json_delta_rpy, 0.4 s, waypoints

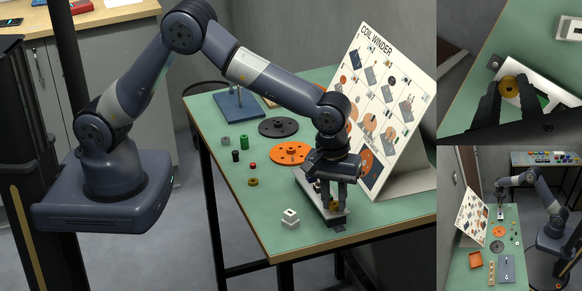R 603 -107 53, 1 0 -100, -97 25 -1, 23. Base. Camera 694 -1389 968, -22 84 -50, 98 19 -10

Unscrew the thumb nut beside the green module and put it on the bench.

{"arm": {"position": {"x": -1.0, "y": 0.6, "z": -0.7}, "rotation": {"roll": -0.3, "pitch": 0.4, "yaw": 48.9}, "grip": 0.00}, "base": {"forward": -0.2, "left": -0.1, "turn_left": 0.0}}
